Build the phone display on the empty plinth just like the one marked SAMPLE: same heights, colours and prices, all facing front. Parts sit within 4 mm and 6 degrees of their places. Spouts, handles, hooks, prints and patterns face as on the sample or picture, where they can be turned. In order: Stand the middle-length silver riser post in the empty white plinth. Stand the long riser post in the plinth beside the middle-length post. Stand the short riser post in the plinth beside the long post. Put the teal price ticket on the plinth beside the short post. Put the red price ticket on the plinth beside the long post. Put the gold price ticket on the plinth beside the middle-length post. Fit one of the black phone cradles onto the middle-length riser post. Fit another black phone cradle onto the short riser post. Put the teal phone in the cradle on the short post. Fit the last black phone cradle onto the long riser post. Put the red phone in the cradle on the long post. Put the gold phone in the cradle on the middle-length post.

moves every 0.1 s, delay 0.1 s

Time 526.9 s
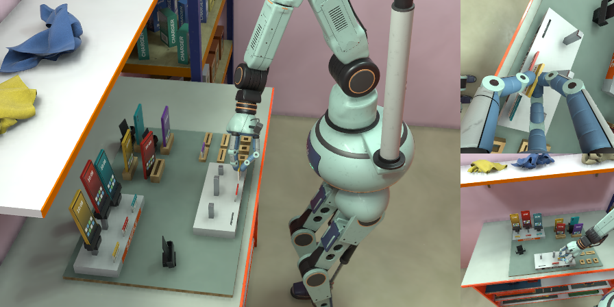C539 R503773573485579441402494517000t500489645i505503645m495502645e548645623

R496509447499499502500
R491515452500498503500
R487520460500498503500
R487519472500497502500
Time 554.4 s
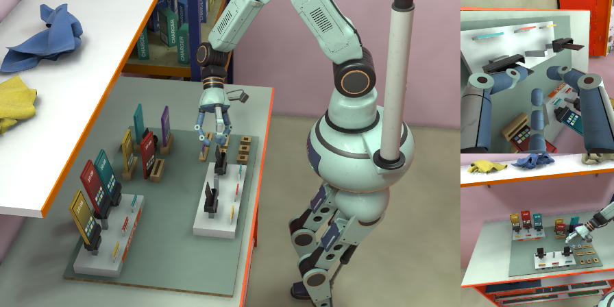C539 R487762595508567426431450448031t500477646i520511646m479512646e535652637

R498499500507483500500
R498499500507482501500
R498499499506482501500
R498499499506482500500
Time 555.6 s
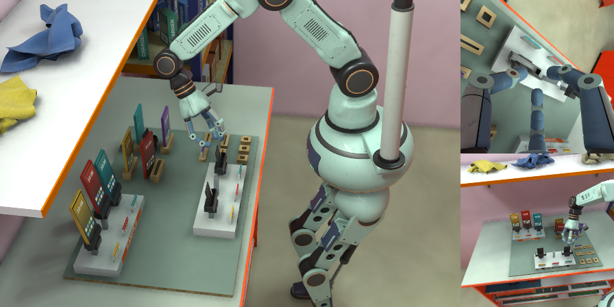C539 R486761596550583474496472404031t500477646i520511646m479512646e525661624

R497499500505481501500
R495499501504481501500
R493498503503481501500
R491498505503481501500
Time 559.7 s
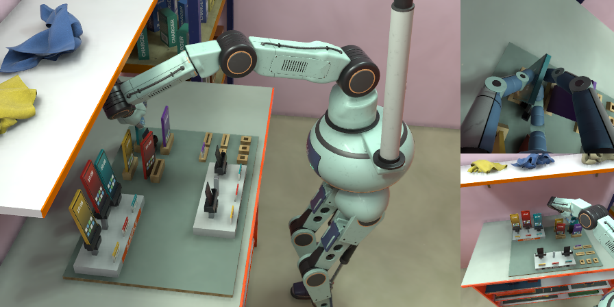C539 R427769636510568572599500486012t500488649i513509648m487509648e501702612

Rt500515493i491492495m509492496
Rt500517491i489489493m511489494
Rt500518489i488486491m512487492
Rt500519487i487484490m512485490
hold
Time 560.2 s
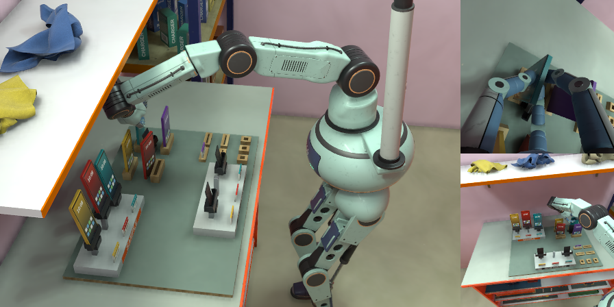C539 R427769636510569572599500486009t500490647i511508647m489508648e501702612

hold
R500491500
R500482499
R500477499500500501500
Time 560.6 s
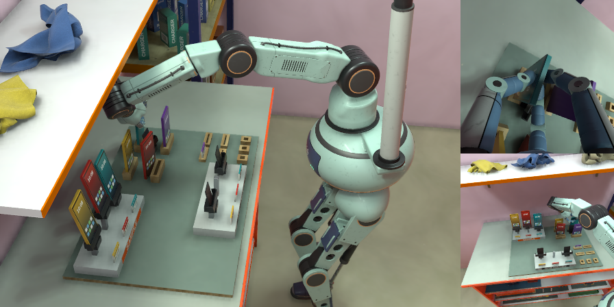C539 R427767636510568572599500486009t500489647i511508647m489508647e502701612

R501479501
R503485505500504501500
R505492509501508503500
R508494514502512504500
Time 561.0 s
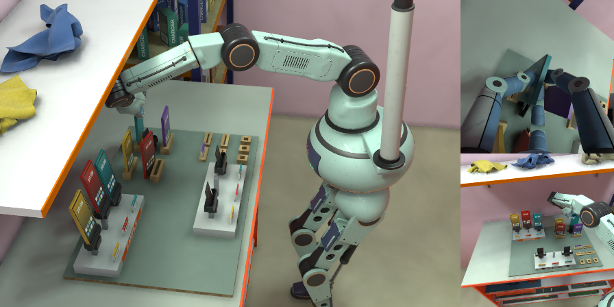C539 R428759637512569572598502482009t500489647i511508647m489508647e503697614

R511492517503515505500
R513491518502517506500
R515491518502518506500
R517491517502518506500
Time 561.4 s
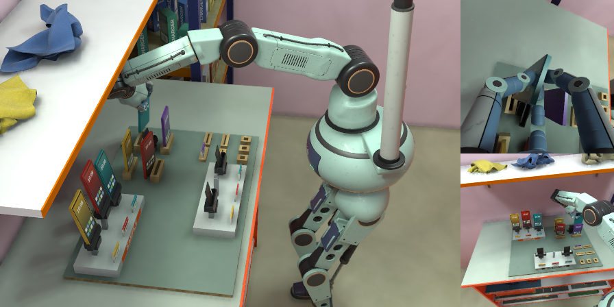C539 R433756644522568570591511460009t500489647i511508647m489508647e502695618

R518491514501518506500
R520491512501518505500
R521491510501518504500
R523491508500519504500
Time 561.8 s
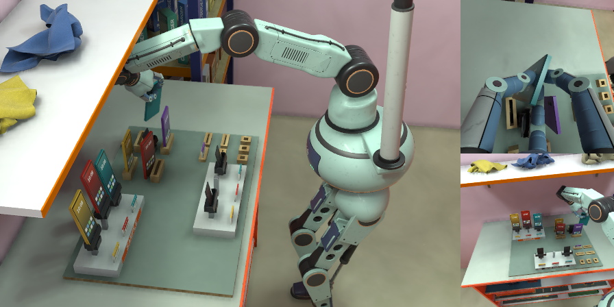C539 R443752651536569563574519436009t500489647i511508647m489508647e504690623

R525491505500519504500
R528491501500519503500
R530492496501519502500
R532492491501519502500
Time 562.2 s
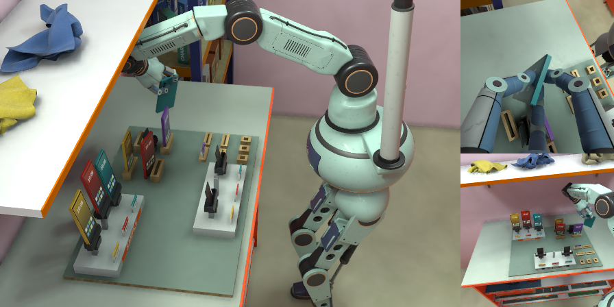C539 R453748651547571552555523419009t500489647i511508647m489508647e508681627

R534493488501519501500
R534493484501519501500
R533494482501519500500
R532495479501519500500
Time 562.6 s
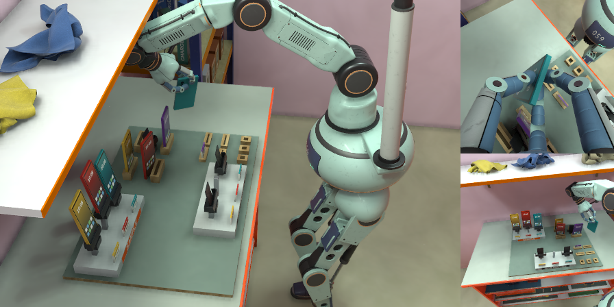C539 R470745644560571537526526407009t500489647i511508647m489508647e514672628

R531496477501519500500
R528496477501519500500
R525497477501519500500
R521498477501520500500
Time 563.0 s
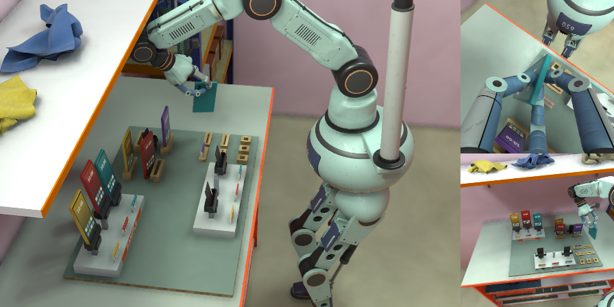C539 R483744634567571520499528404009t500489647i511508647m489508647e520665628

R518499478500520500500
R516499479500519500500
R514499480499519501500
R511500482499519501500
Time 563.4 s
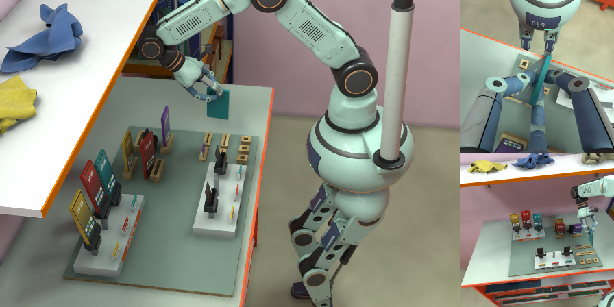C539 R489743625570571503475528407009t500489647i511508647m489508647e524661629

R509500483499519501500
R506500484499519501500
R505500485499519501500
R504501486498519501500
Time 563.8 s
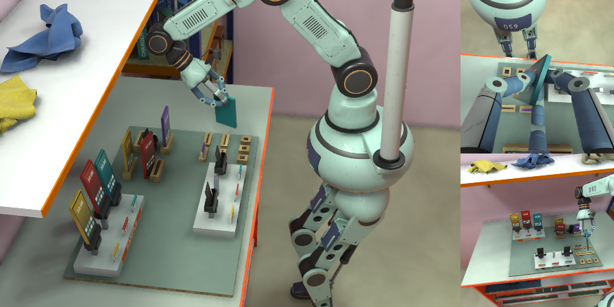C539 R493744616566572480447527420009t500489647i511508647m489508647e528658632

R503501487498519501500
R502501487498519501500
R501501487498519501500
R500501488498519501500
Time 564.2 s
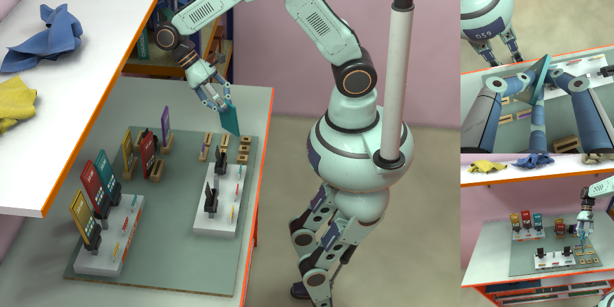C539 R494744610556572460426524437009t500489647i511508647m489508647e533654634

R499501489498519501500
R498501489498519501500
R498501489498519501500
R498502489498519501500
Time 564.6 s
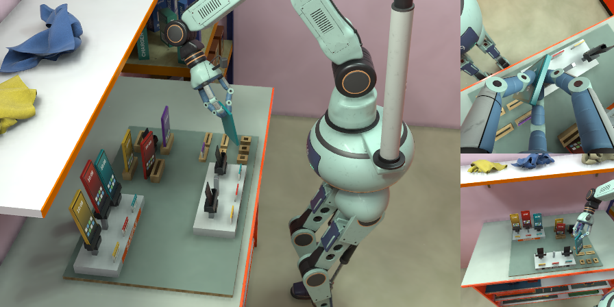C539 R493745605544572446412521457009t500489647i511508647m489508647e538651635

R497502490498519502500
R497501490498519501500
R497501490498519501500
R496502490498518501500
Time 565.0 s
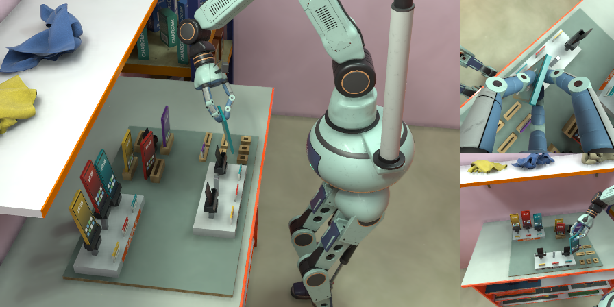C539 R491746599523570432403519487009t500489647i511508647m489508647e544647636

R496502490498517501500
R496502492498515501500
R497501494498512501500
R497501496498509500500
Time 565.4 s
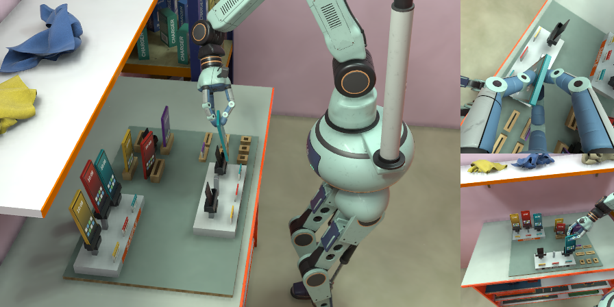C539 R489746596508568428402518506009t500489647i511507647m489508647e548645636

R498500497499507500500
hold
hold
R500500500
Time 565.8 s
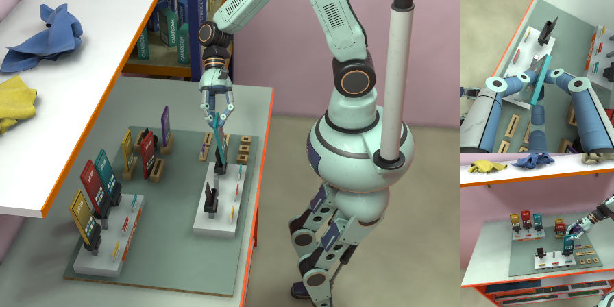C539 R488747595502568426403518514009t500489647i511507647m489508647e549644636

hold
R499501500
R496502500
R493504501499501499500
R492504501
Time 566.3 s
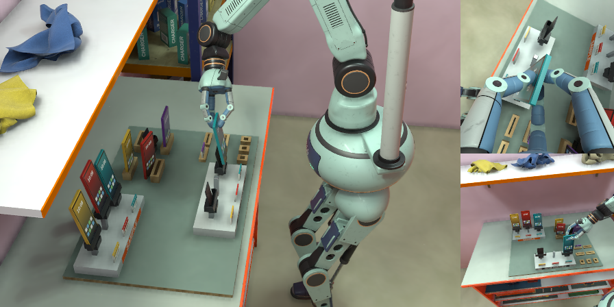C539 R487747595502567426403518514009t500489647i511507647m489508647e547645636

R492504501
R496503500500500499500
R499503500
R501503500
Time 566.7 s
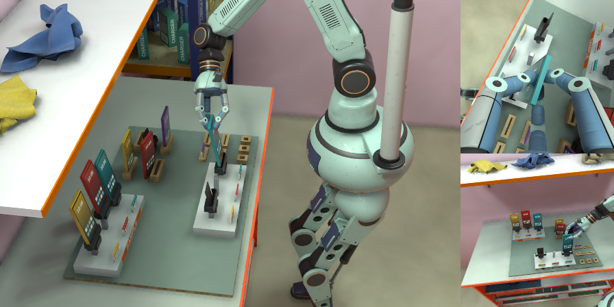C539 R484749595502567426403520514009t500489647i511507647m489508647e545647636

R501504500
R501505500
R501505500
hold
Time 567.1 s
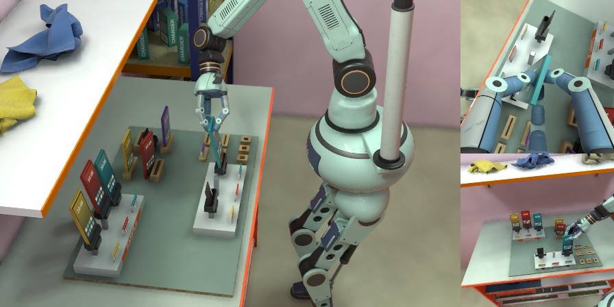C539 R485751595502567426403520515009t500489647i511507647m489508647e544647636

hold
hold
R501502500
R501505500500500501500
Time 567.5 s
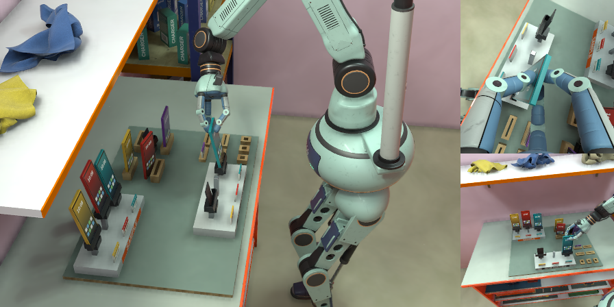C539 R485752595502567426403520515009t500489647i511507647m489508647e543647636

R501506500
R501505500
hold
hold
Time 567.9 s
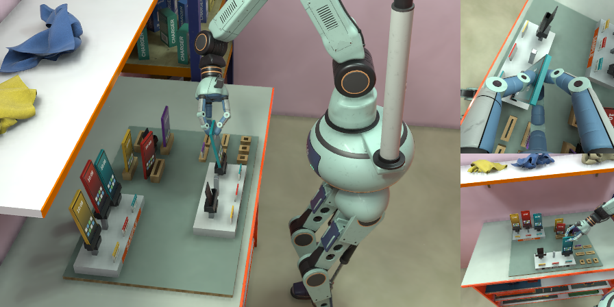C539 R485754595502567426403519515009t500489647i511508647m489508647e543648636

Rt500502500i499499500m500499500
Rt500501500
Rt500499500i501500500m499500500
Rt500498499i502501499m498501499
Rt500496499i504502499m496502499
Rt500488499i511505499m489505499
Ri509503500m491504500
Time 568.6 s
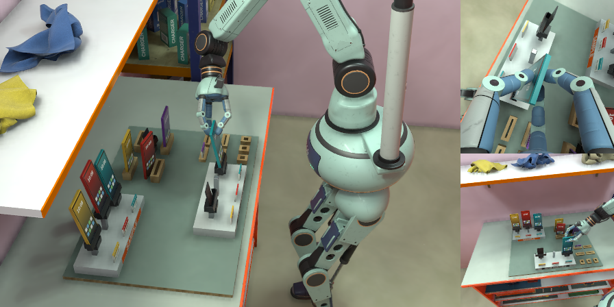C539 R485754595502567426403519515021t500482647i516511647m484511646e543648636

Rt500494499i505501500m495501500
R499498500t500499500
R498490500t500501500i499500500
R496480500
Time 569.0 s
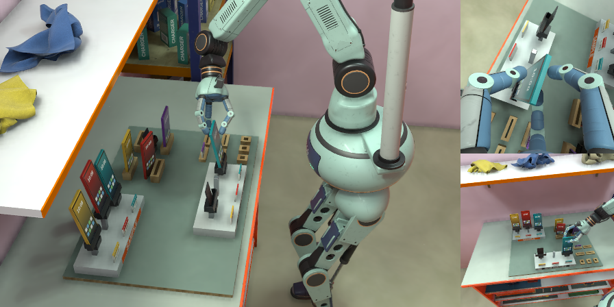C539 R485753595502567426403519515032t500476647i521512647m479512646e543647636

R495475501
R495476501
R495483501500502499500
R496491501501504497500
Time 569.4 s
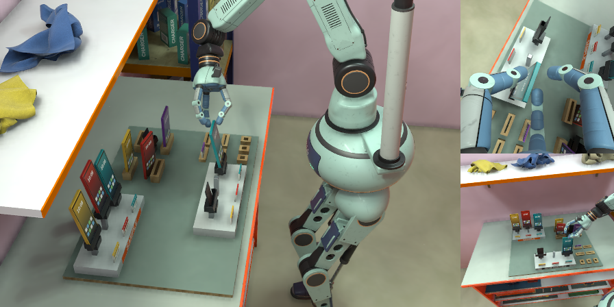C539 R483743595501567426403519515031t500477647i520512647m479512646e548645636

R494496503503507495500
R491499506505511494500
R485500510506513492500
R478502513506514491500
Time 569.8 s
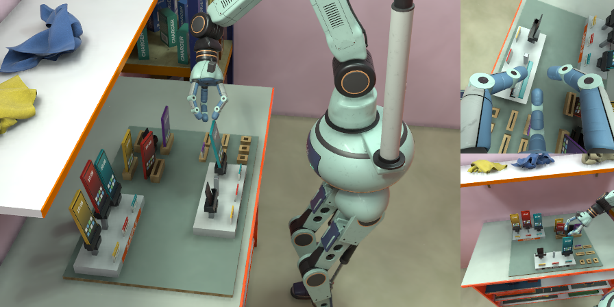C539 R479741598497572430409526531031t500477647i520512647m479512646e549644636

R472505517506515491500
R468507520507514491500
R464510523507514491500
R460513524507513490500
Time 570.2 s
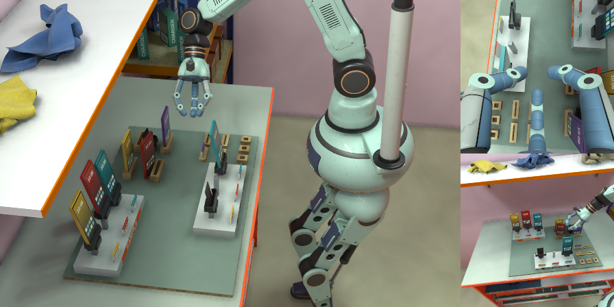C539 R467744605494578437420534549031t500477647i520512647m479512646e541648637

R458515526508513489500
R457517526508513489500
R458520525508513490500
R460522525508512490500
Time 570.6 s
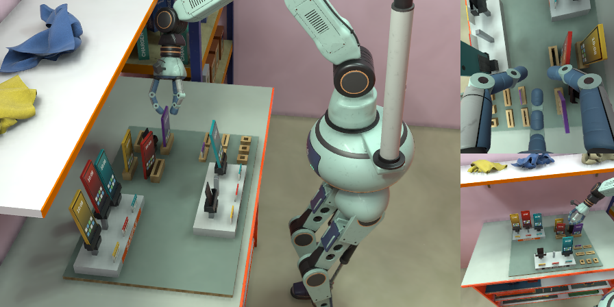C539 R449751617497585447438539567031t500477647i520512647m479512646e526660640

R464525523507513490500
R467528522506513489500
R475530518505513489500
R483530514505513490500
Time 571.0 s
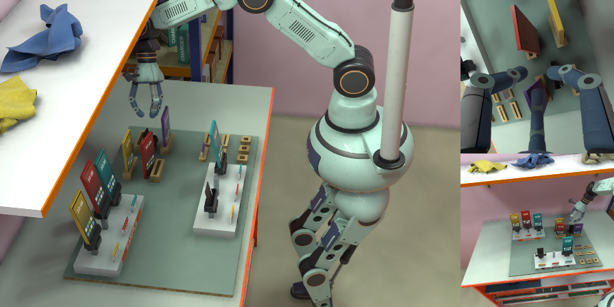C539 R434762627503590456458541581031t500477647i520512647m479512646e511677644

R490524509505512491500
R495517505504510493500
R499510502503508495500
R500505500502505496500
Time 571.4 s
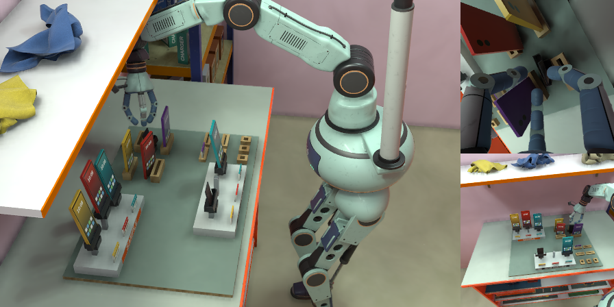C539 R430771631507592461478540589031t500477647i520512647m479512646e506685644

R500501500
R500500500500501500500
hold
hold
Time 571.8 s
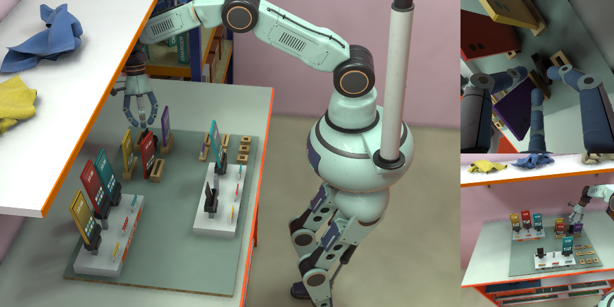C539 R430772631508592461482540590031t500477647i520512647m479512646e506685644

R502508499500499500500t500505500i495497500m504498500
R504516499
R504520499t500505500m504498500
R504519499t500503499i496497498m504498499
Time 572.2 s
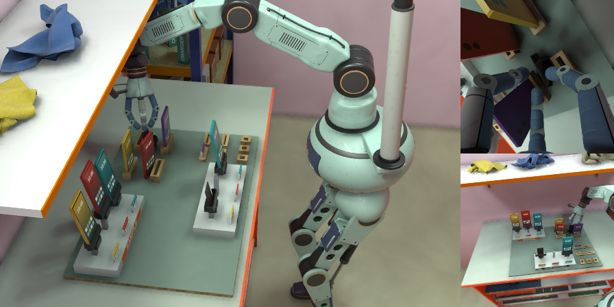C539 R431776630509592461481540590023t500481647i517510647m482510647e505686644

R503516499t500509496i488493494m511494495
R503512499t500500501i500499500m501499500
R502507499t500498502i503502502
Rt500496502i506504503
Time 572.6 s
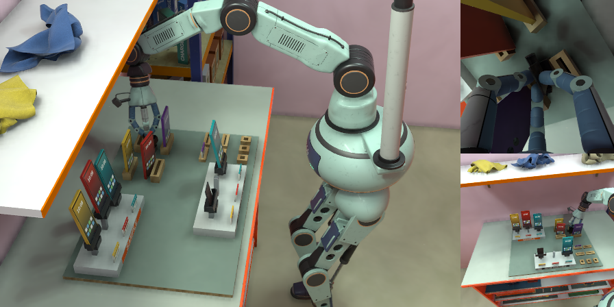C539 R433783630509592461481540590012t500485646i511506645m488507645e505688644

Ri503502501
hold
Rt500506500i496497500m503498501
hold
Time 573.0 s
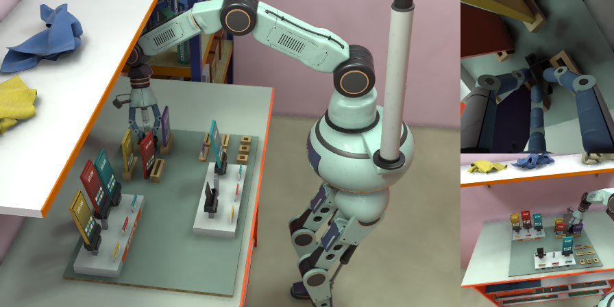C539 R433783630509592461481540590017t500484647i515509647m485508647e505688644

Rt500506500i495497500m504498500
Rt500506500i495497500m505497500
Rt500506500i495497500m505497500
Rt500502500i499500500m505497500
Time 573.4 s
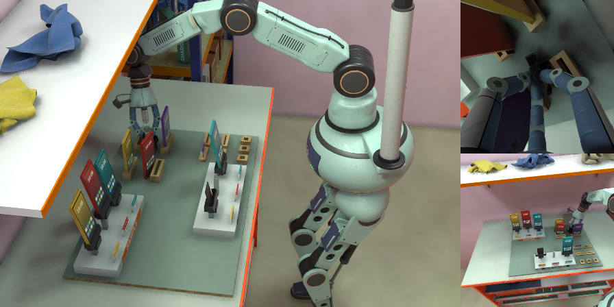C539 R433783630508592461481540590004t500491648i510506648m491505648e505688644

Rt500500499i500500499m506497499
Rt500513493i484490490m515492491
Rt500524485i470482477m526486478
Rt500531477i462478464m534481465
